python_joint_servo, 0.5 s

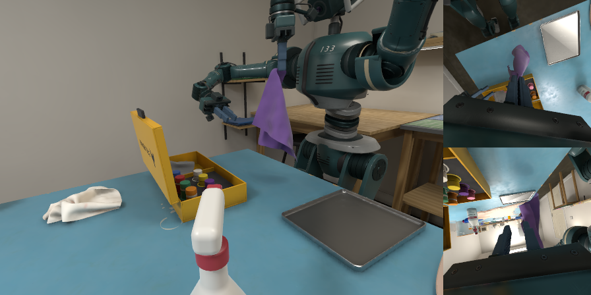R joints 92 49 -105 97 -21 51 90, 438 -59 204, -19 89 -42, -97 -22 -3, 25. L joints 127 34 -93 111 -54 96 -132, 342 101 361, 0 0 -100, 49 87 0, 2. Torso joints 449. Base. Camera 792 668 338, -38 -88 -29, -91 41 -6
right.servo_j([1.602, 0.846, -1.841, 1.696, -0.375, 0.894, 1.569])
right.gripper.move(0.025)
left.servo_j([2.224, 0.600, -1.618, 1.935, -0.950, 1.680, -2.296])
left.gripper.move(0.002)
torso.move(0.449)
base.move(0.000, 0.000, 0.000)

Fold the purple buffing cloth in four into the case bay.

right.servo_j([1.547, 0.699, -1.753, 1.611, -0.300, 0.957, 1.499])
left.gripper.move(0.005)
